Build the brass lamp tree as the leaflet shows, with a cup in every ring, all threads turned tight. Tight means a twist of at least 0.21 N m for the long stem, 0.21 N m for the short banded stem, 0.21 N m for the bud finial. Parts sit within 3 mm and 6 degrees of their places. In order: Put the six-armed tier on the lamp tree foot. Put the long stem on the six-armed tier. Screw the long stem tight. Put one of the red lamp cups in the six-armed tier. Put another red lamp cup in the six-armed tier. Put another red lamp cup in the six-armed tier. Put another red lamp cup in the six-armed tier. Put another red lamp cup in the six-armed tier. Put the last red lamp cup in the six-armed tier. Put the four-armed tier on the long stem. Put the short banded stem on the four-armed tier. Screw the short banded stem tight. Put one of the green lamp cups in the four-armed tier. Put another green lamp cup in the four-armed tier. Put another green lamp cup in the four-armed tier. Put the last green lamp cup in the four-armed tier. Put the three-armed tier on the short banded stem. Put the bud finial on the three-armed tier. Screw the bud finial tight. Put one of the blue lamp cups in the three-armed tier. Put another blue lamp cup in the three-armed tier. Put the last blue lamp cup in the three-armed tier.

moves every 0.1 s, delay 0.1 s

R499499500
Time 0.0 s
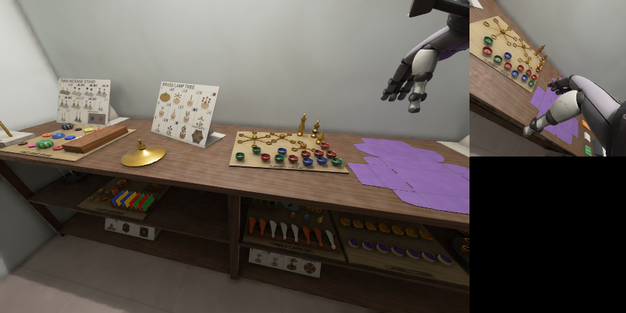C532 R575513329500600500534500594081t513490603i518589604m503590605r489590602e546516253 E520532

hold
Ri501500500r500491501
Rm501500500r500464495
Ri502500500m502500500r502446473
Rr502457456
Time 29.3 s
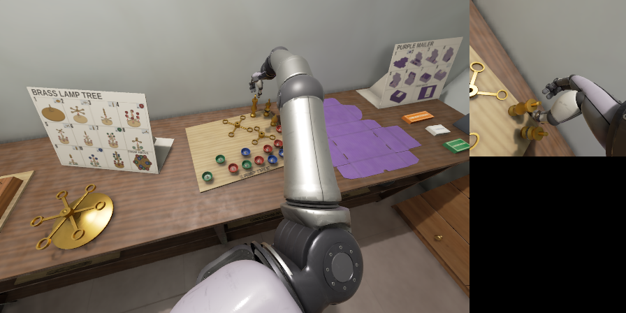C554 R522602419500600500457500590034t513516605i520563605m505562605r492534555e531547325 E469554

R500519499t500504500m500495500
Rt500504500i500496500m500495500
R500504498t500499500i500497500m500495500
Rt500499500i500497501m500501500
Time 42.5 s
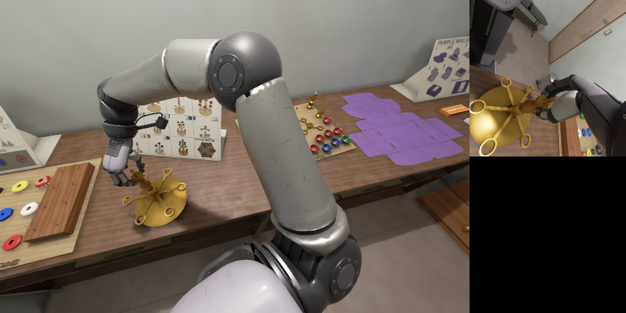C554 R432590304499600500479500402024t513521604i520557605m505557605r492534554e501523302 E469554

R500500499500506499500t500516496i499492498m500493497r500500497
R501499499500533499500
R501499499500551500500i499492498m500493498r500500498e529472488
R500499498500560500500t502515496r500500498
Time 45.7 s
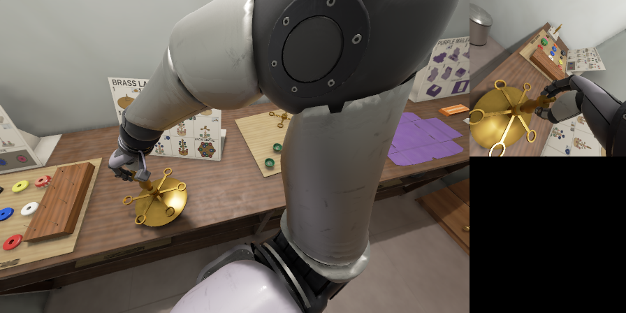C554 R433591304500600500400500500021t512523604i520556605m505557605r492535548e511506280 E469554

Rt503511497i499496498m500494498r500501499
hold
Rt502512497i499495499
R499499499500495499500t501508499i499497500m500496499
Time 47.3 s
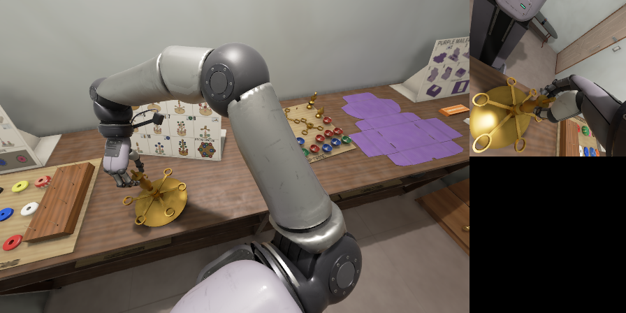C554 R433591304500600500492500400024t514522604i520558605m505558605r492534555e498526303 E469554

R500500498500543500500t499517495r500500497
R500499498500556500500t500517494i499493498m500492497e532470484
R500499498500563500500t501516495r500500498
R499499498500565500500r500500498
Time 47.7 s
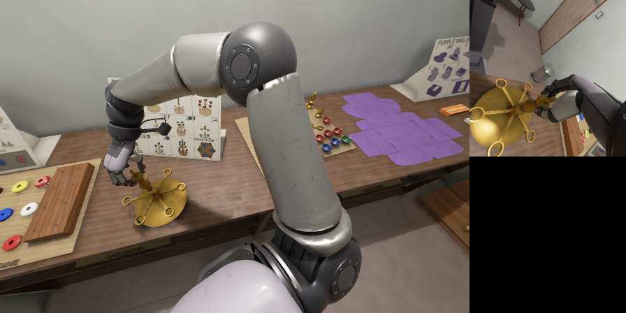C554 R432591304500600500447500415021t512523604i520557605m505557605r492534552e504521301 E469554

R499499498500565500500i499495499r500500498
R499499499500561500500t503516496m499493498r500500498
R499499499500554500500r500500498
R499499500500537501500t502510498i499497499m500496499r500500499
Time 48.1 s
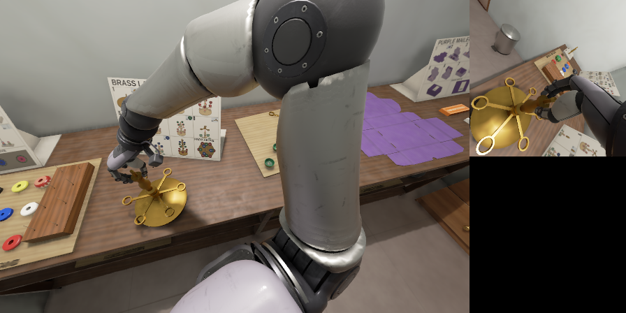C554 R432591304500600500404500474021t512523604i520557605m505557605r492534550e512510289 E469554

R499499500500508501500t500501500i500499500m501499500r500500501e498496490
R499500500500480500500t500499500i500501500m501501500
R499500500500457500500t500498500i500502500m500502500
R500500500500444500500t499497500i500504500m500504500
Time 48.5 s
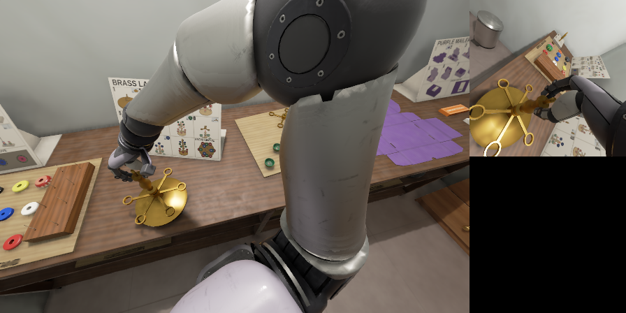C554 R432591304500600500402500480025t512521605i520557605m506558605r492534550e512507284 E469554

R500500501500438500500t499494500i500506500m500506500r500500501
R500500501500435500500t500504499i500499500m500499500r500500505
R500500500500435500500t501510498i500495499m500495499e469534528
R500500500500439500500t501504500i500499500m500498500r500500504
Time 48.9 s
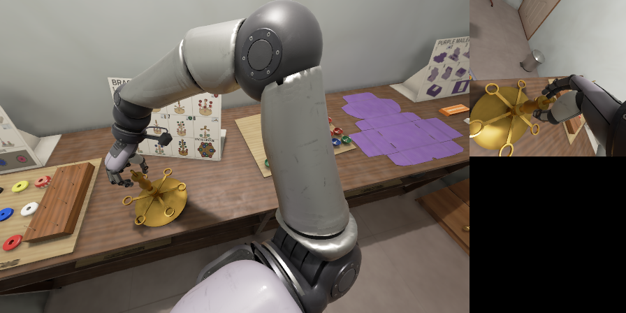C554 R432591304500600500440500420029t512519605i520560605m506561605r492534553e509517299 E469554

R500500499500447500500t500501500i500501500m499500500
R499500498500464500500t500507499i500498500m500498500r500500499
R500499498500492500500t501514496i499494499m500494498r500500497
R500499498500520500500t501517495i499492499m500493498
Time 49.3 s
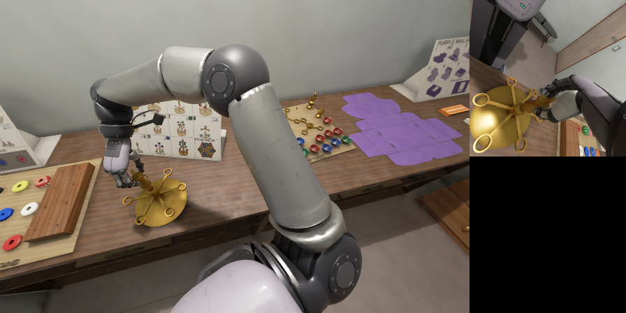C554 R433591304500600500492500400024t513522604i520558605m505558605r492534555e498526304 E469554

R500499498500543500500r500500498
R500499497500556500500t501516495i499493498m500492498r500500498e532470484
R500499498500562500500r500500498
R499499498500564500500m500493498r500500498
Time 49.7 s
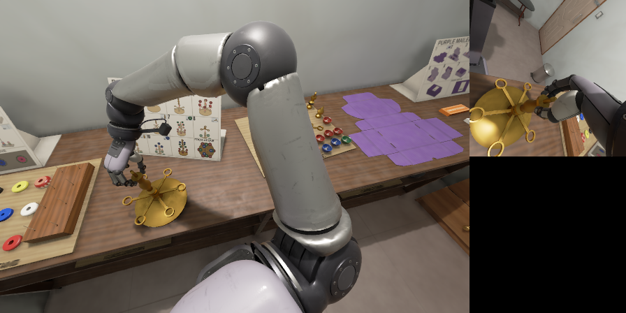C554 R432591304500600500447500415021t512523604i520557605m505557605r492534552e504521302 E469554

R499499498500565500500t502517495r500500498
R499499499500562500500
R499499499500554500500r500501498
R500499500500537500500t502511497i500497499m500496498r500500499
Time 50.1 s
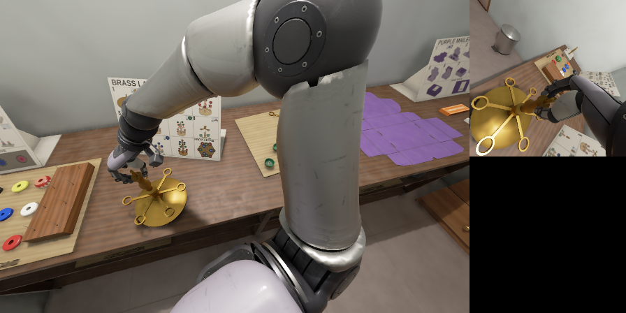C554 R432591304500600500404500473021t512523604i520556605m506557605r492534549e512510290 E469554

R500499500500509500500t500502500i500499500m500499500r500500501e498496489
R499499500500480500500t500499500i500501500m500501500
R499499500500457500500t500497500i500502500m500502500
R499500500500444500500t500497500i500504500m500503500e495525547
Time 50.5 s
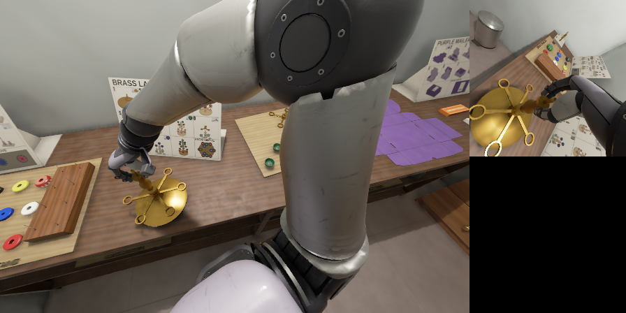C554 R432591304500600500402500480025t512521605i520557605m506558605r492534550e512507284 E469554

R500500501500438501500t500494500i500506500m500505500r500500501
R500500500500436501500t501502500i500501501m499500500r500500506
R500500500500436500500t501509499i500497500m500496499r500500505e470534528
R500500500500439500500t500503500i500499500m500499500r500500504
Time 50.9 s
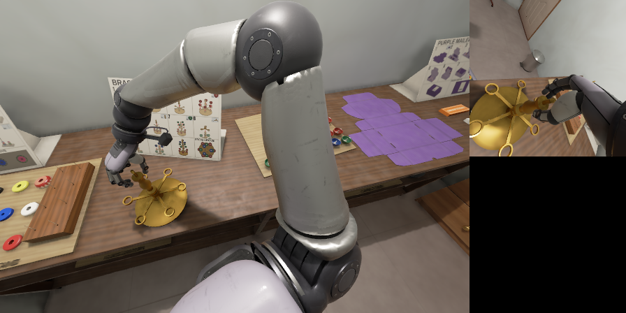C554 R432591304500600500440500420030t512518605i520561605m505561605r492534553e509517299 E469554

R500500499500447500500i500495500m500496500
R500500499500464500500t500506499i500498500m500499500
R500500499500492499500t501513497i499495499m500495499r500500497
R501499498500520499500t501518495i499493498m500493498
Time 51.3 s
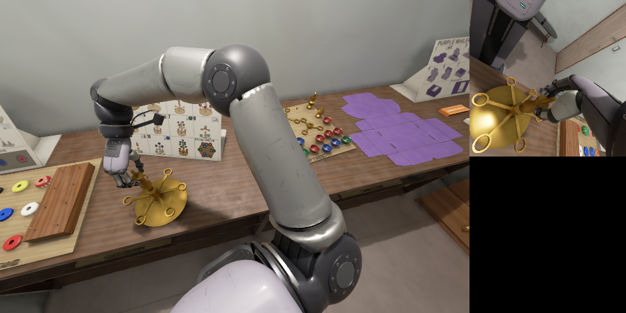C554 R433591304499600500492500400024t513522605i520558605m505558605r492534556e499527304 E469554

R501499498500543500500i499492498
R500499498500556500500i499492498m499493498r500500498e533469484
R500499498500562500500t503517495r500500498
R500499498500565500500t503516495r500500498
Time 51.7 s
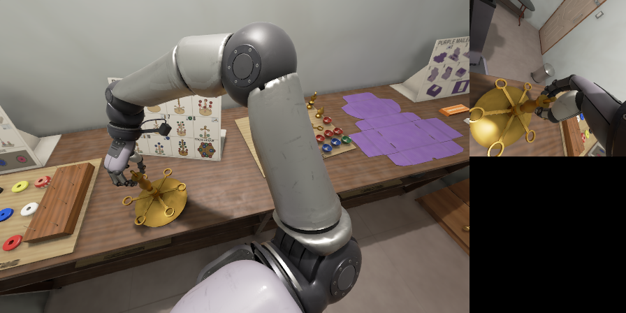C554 R432591304500600500447500415021t511523604i520556605m505557605r492534552e505521302 E469554

R499499498500565500500i499494499m500494498r500500498
R500499499500562500500t503515496m500495498r500500498
R500499499500554500500t503514496i499495499r500500498e500476449
R500499499500537501500t502509498i500497499m500497499r500500499
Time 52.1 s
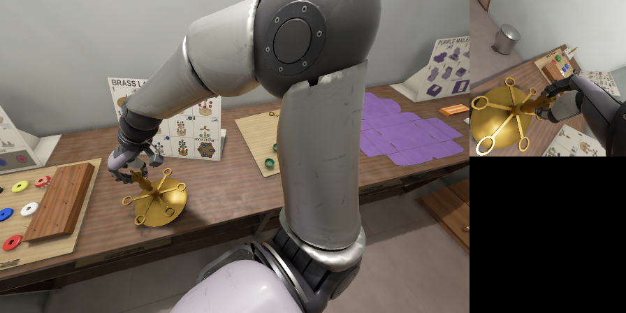C554 R432591304500600500404500474021t512523604i520556605m505557605r492534549e512510290 E469554

R499499499501508501500t500501500i500499500m500499500r500500501
R499499499500480500500t500499500i500501500m500501500
R499499500500456500500t500497500i500502500m500502500
R500500500500444500500t500497500i500504500m500503500e495526546
